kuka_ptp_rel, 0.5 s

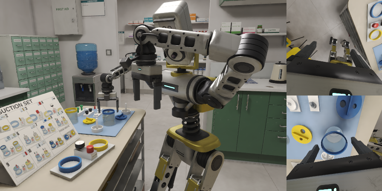R joints 51 115 -65 127 -84 73 135, 241 -448 100, 0 0 -100, -87 50 0, 104. L joints 140 44 -108 106 128 -98 59, 361 182 333, 0 0 -100, 0 -100 0, 110. Torso joints 424. Base. Camera 715 728 520, -51 -82 -25, -85 53 -1

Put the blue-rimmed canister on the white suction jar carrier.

R: PTP_REL {A1 -0.60, A2 -0.56, A3 -0.99, A4 -0.23, A5 -0.95, A6 -1.19, A7 -0.24}
R: GRIP(64.1)
L: PTP_REL {A1 -0.03, A2 -0.06, A3 0.00, A4 -0.05, A5 0.00, A6 0.01, A7 -0.01}
